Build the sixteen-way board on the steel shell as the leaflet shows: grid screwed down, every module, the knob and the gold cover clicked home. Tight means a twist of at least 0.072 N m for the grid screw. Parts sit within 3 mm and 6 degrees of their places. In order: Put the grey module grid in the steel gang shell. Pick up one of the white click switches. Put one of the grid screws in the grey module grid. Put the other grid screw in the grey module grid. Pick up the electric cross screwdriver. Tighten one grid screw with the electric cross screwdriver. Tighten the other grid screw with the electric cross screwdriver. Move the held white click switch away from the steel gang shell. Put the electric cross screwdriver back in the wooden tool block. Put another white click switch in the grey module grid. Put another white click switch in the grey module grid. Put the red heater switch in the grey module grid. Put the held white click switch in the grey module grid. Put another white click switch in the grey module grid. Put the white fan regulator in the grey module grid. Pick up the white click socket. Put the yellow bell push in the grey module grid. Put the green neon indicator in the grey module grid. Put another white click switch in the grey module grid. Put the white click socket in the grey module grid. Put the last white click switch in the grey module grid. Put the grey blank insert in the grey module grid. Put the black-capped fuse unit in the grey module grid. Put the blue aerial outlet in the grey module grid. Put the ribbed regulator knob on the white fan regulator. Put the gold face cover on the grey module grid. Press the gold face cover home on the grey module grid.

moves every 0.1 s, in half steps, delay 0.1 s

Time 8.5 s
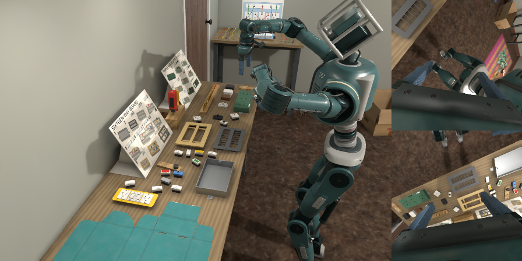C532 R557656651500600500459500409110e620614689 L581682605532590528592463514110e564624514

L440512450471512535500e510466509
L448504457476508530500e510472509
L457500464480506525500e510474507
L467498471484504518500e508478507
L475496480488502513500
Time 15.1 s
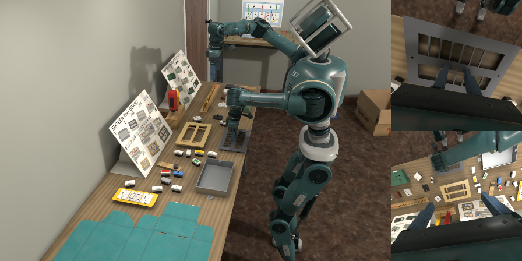C532 R520656640500600500475500403110e575614688 L546755647499600500473500404033e538660582

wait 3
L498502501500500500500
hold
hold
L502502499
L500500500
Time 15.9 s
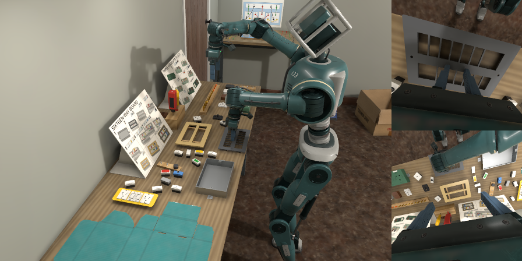C532 R519656640500600500475500403110e575614688 L545755647499600500473500404033e538660582

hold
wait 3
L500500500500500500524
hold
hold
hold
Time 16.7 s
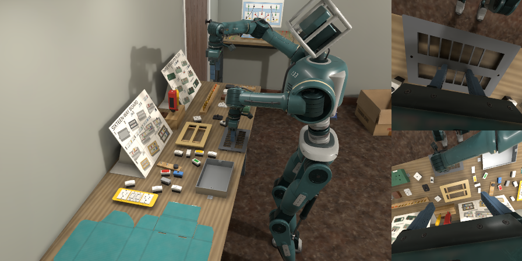C532 R519656640500600500475500403110e575614688 L545755647499600500473500404054e538660582

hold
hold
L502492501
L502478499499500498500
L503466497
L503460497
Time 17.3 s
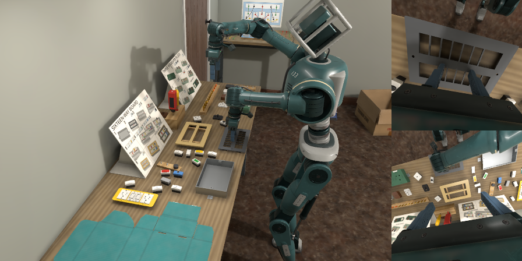C532 R519656640500600500475500403110e575614688 L546752647500600500473500404057e538658581

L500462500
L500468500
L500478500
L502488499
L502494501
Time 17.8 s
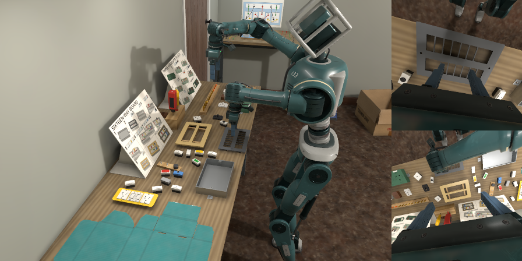C532 R519656640500600500475500403110e575614688 L546744646500600500473500404057e537653580

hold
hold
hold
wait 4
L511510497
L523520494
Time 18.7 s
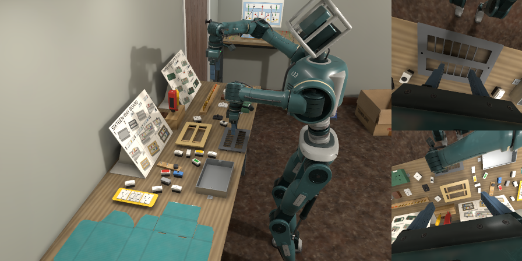C532 R519656640500600500475500403110e575614688 L547744646500600500473500404057e537653580

L530528492
L528532492
L521534494
L511536497
L502534499
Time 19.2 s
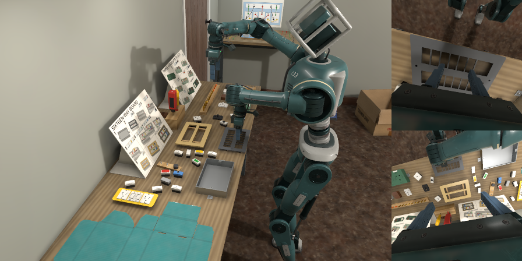C532 R519656640500600500475500403110e575614688 L553753645500600500473500404057e538658582

L502528499
L500520500
L500512500
L500506500
hold
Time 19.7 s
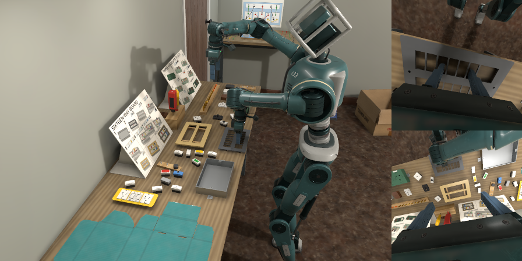C532 R519656640500600500475500403110e575614688 L553757645500600500473500404057e539661582

hold
L500498500500502500476
hold
hold
hold
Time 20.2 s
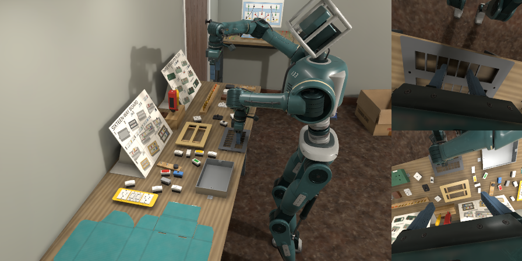C532 R519656640500600500475500403110e575614688 L553757645500600500472500404047e539661583

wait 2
L500484500
L498464499
L497448495
L495440488
L487436467
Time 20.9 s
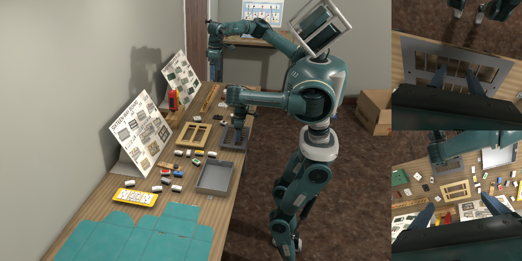C532 R519656640500600500475500403110e575614688 L553749644500600500472500404047e537655580

L479436446
L469436424500498500500e478442420
L463440407e483440405
L460450398e488450394
L460462396e496464390
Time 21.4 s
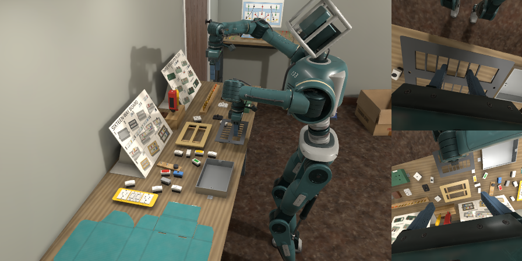C532 R519656640500600500475500403110e575614688 L545733626500600501473501404047e531640557

L457476393500500500500e504474390
L454490390e511484386
L454498390e519494391
L455502388e526498395
L456508390e532516393
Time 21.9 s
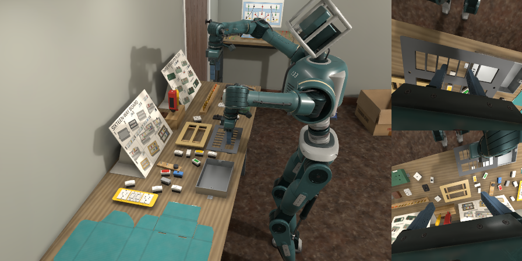C532 R519656640500600500475500403110e575614688 L533728596500600501473501404047e535636527

L455514392e538528396
L459518395500498500500e544536405
L459520406e543534419
L467520421
L472514439
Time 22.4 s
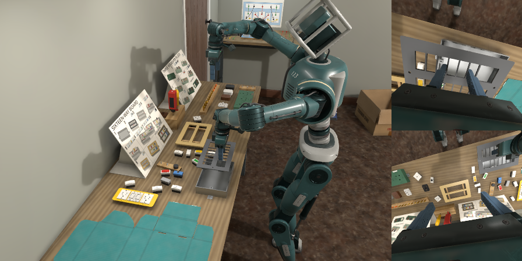C532 R519656640500600500475500403110e575615688 L522732571500600501474501403047e544643506

L483510459
L490506476
hold
hold
hold
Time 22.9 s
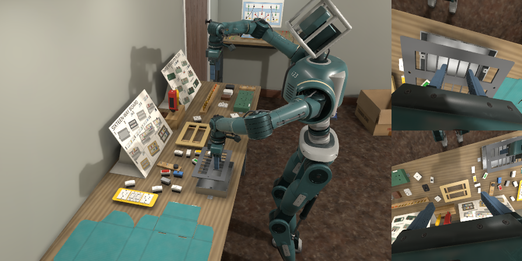C532 R519656640500600500475500403110e575614688 L518735561500600500474500404047e548645501

hold
hold
L513506498500502500500
L524514497
L520514498e504514495
L506510500499500498500e501520498
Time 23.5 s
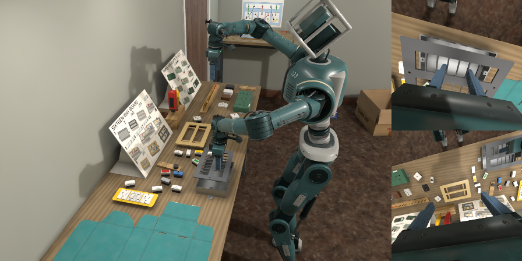C532 R519656640500600500475500403110e575614688 L521737561500600500473500404047e549647499

L501522498
L500538500500500500500
L500546500
L500548500
L500536500
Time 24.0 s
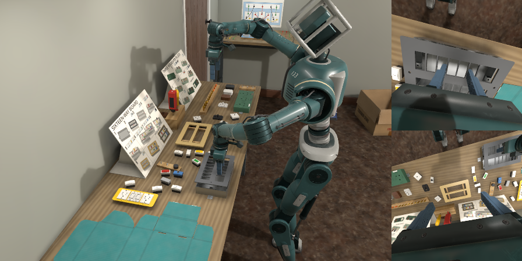C532 R519656640500600500475500403110e575614688 L521745561501600499473500404047e547652502

L498522499
L498512499
hold
hold
hold
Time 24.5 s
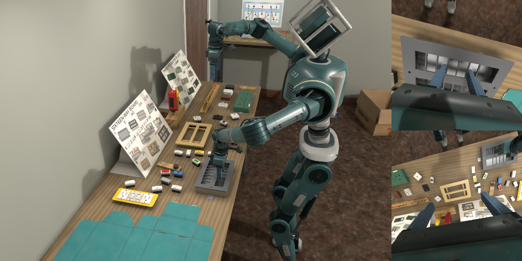C532 R519656640500600500475500403110e575614688 L522750561501600499473499404047e546654503

L498500499502500501510
hold
hold
hold
L502492501
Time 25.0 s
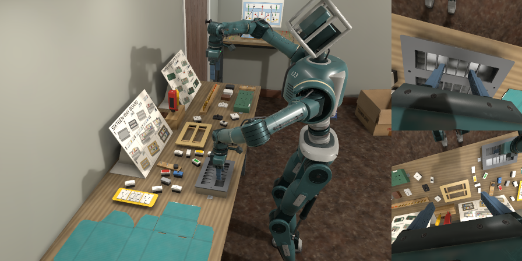C532 R519656640500600500475500403110e575614688 L521750560501600500472500404057e546654502

L502476501
L499462502500498500500
L500456506498494499500
L496458520498482499503
L495470536500468500500e482482524
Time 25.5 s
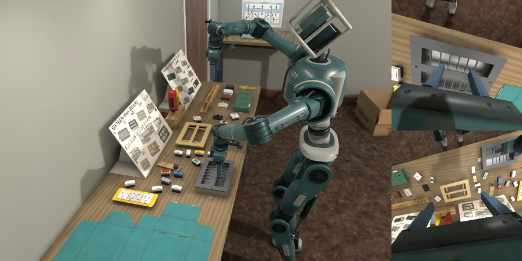C532 R519656640500600500475500403110e575614688 L521743561501600499475500403057e547651501

L491482550500456500500e472492537
L490494562500446500500e467504546
L490500568500440500500e467506553
L488500567500438500500
L487498569500436500500
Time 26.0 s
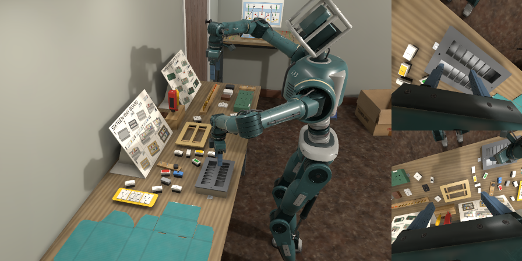C532 R519657640500600500475500403110e575615688 L519739577501600500522500403060e539650514

L487498569500438500500
L489504570500438500500
L490508568500438500500
L489514565500438500500
L488518561499442502500
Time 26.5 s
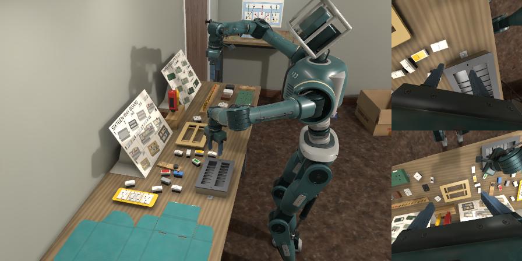C532 R519656640500600500475500403110e575615688 L516739595501600500572500431060e533654530

L491518552499450502500
L494514542500460500500
L495510530500472500500
L497506518500482500500
L498504508500490500500
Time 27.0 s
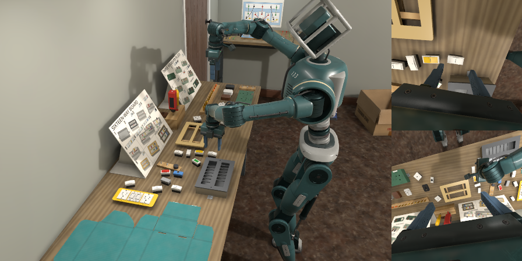C532 R519656640500600500475500403110e575615688 L514743607500600500593500463060e531657540

hold
hold
L500500500
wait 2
L499518504500500500494
L498534506
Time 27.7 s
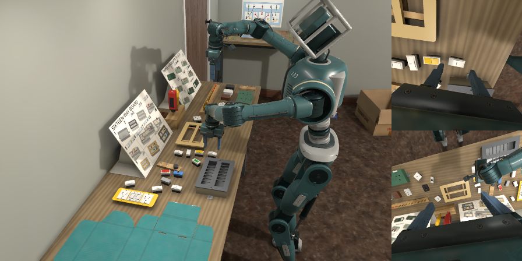C532 R519656640500600500475500403110e575615688 L514744608500600500594500465060e531658541

L501542504
L499540504
L499530502501498502500e501510511
L500518500
L500506500500500500500
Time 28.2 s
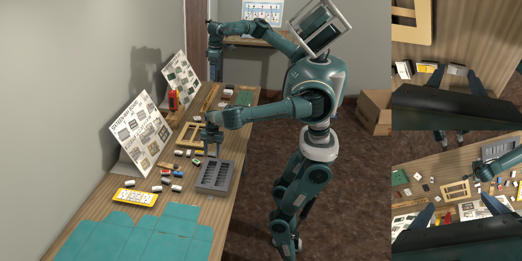C532 R519656640500600500475500403110e575614688 L514754609500600500594501466054e531662544

hold
L500500500
L500500500500500500476
hold
hold
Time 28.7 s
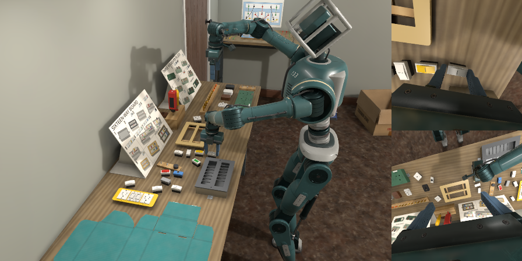C532 R519656640500600500475500403110e575614688 L514754609500600500594500466045e531663544

hold
hold
hold
L500482500
L501462498
L498444493
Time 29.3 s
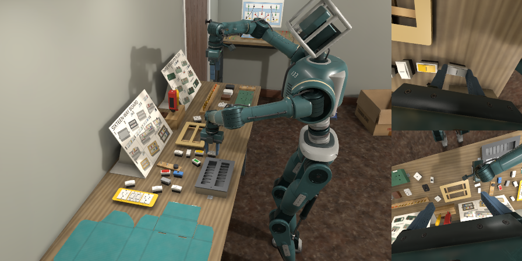C532 R519656640500600500475500403110e575614688 L514750609500600500594500466044e531661543

L498438480
L494436456500498500500
L490440428
L486450402500496500500
L484464388500494500500
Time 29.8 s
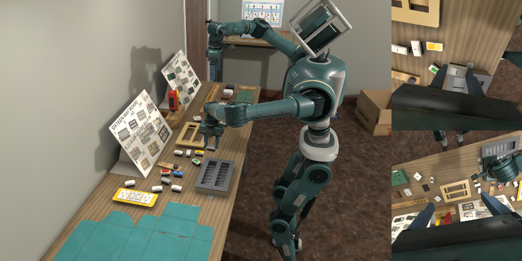C532 R519656640500600500475500403110e575614688 L512735597499600500594501467044e532653532

L482482380
Re500500500 L483498378501496498500e543490413
L482512382501496498500
L483518390500496500500
L486524408498496499500
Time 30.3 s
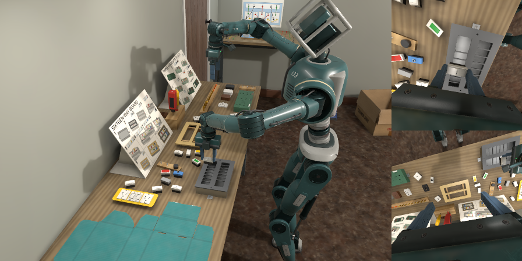C532 R519656640500600500475500403110e575614688 L506734562500600501596500471044e545650504

L488524429498496499500
L491518453
L495510474
L499504489
hold
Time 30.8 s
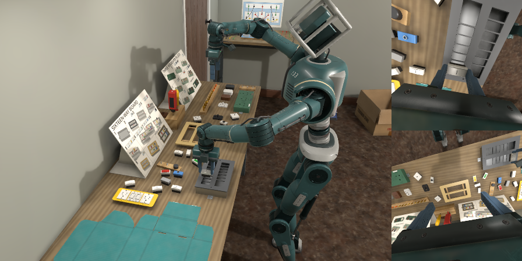C532 R519656640500600500475500403110e575614688 L505738551500600500596500473044e549651498

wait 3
L501510498499500502500
L501520496
L501524498
L498524499
L498518499
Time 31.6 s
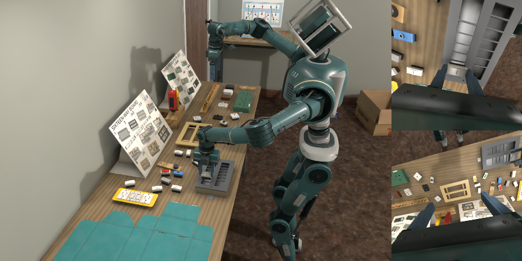C532 R519656640500600500475500403110e575614688 L505741550500600500596500473044e549653499

L500510500
hold
L498504499
hold
hold
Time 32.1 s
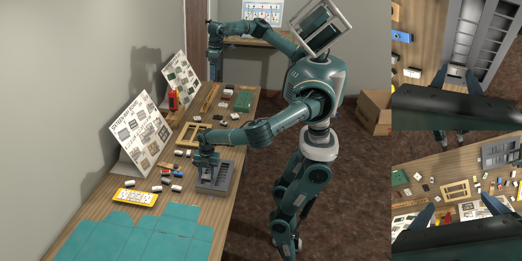C532 R519656640500600500475500403110e575614688 L505744550500600500596500473044e549654500

L498508501
L498518501
L498520501
L498514501
L498508499
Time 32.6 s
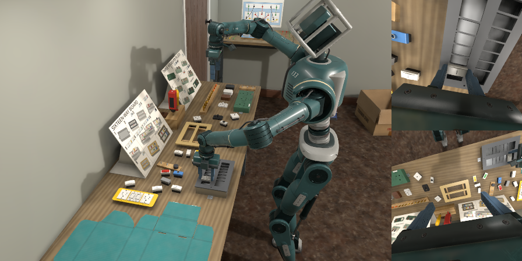C532 R519656640500600500475500403110e575614688 L505747550500600500596500473044e548655500

hold
hold
L498482499
L499460502e504478493
L499460502
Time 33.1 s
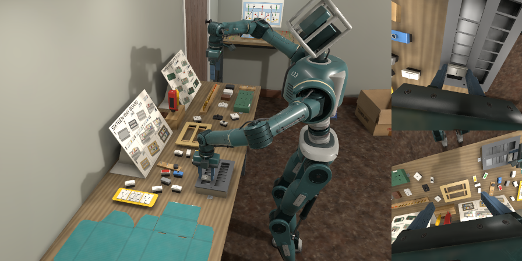C532 R519656640500600500475500403110e575614688 L505744550500600500596500473044e548655500

L501476504
L504492514
L506498527
L508502528
L505504518
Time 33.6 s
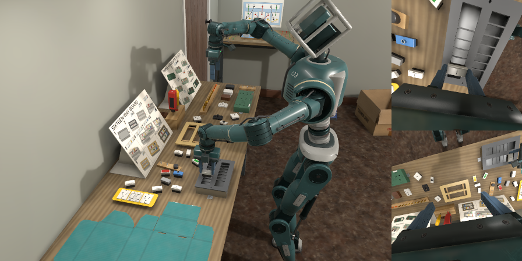C532 R519656640500600500475500403110e575614688 L506740554499600500596501473044e548652500

L502512507
L499518502
L500518500
L502514501
L502508501
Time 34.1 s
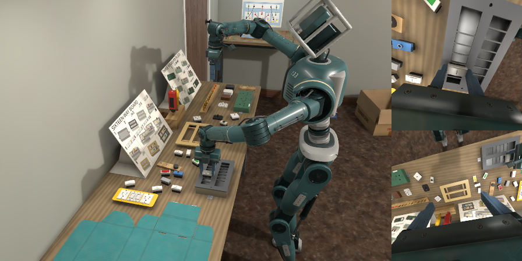C532 R519656640500600500475500403110e575614688 L506743556500600500596500473044e546653502

L500504500
hold
hold
L498508499
L498518499
L498518499
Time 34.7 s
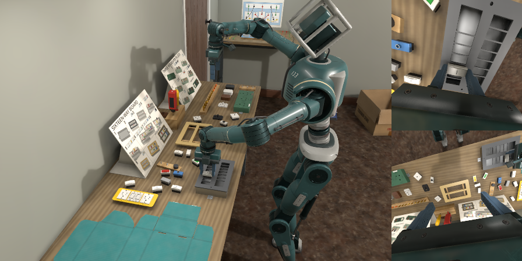C532 R519656640500600500475500403110e575614688 L506745556499600500596500473044e546654502

L498514499
L500508500
hold
hold
R492532512500506500460 L500488500
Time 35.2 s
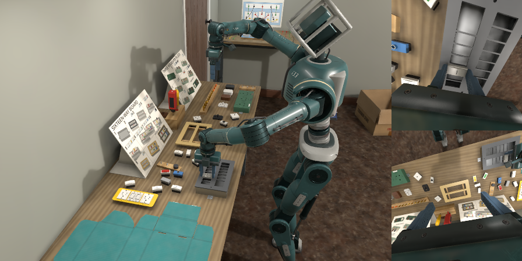C532 R519656640500600500475500403110e575614688 L506747556500600500596500473044e546655503

R486566527500512500460 L500470500
R480594540500516500460 L498454499
R477608543500518500460 L500450500
R476616545500518500460 L500458500
R475620549500520500460e493550523 L500466500
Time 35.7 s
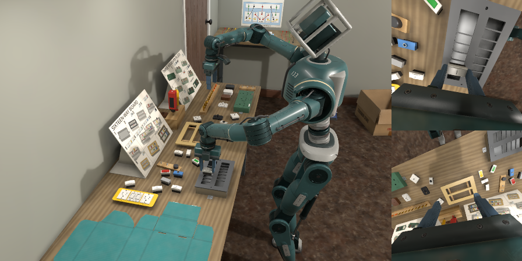C532 R515678649500600500463500407074e574623694 L506738556499600500596501473044e548652501

R473616548500520500500 L502478501
R473618548502520501500 L500488500
R475620547502518501500 L500496500
R475618547499520502500
R476612545499520502500
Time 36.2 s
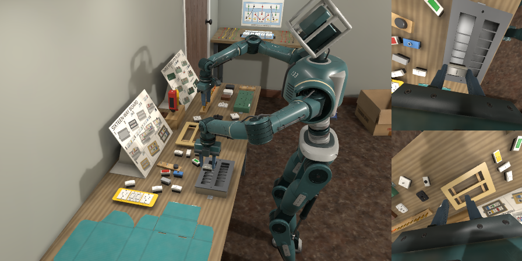C532 R507713663500600500445500417039e571642698 L506733556499600500596501473044e548650500

R477604543502518501500
R481588536502514501500
R486570527499510502500
R490544518499508502500
R495526511
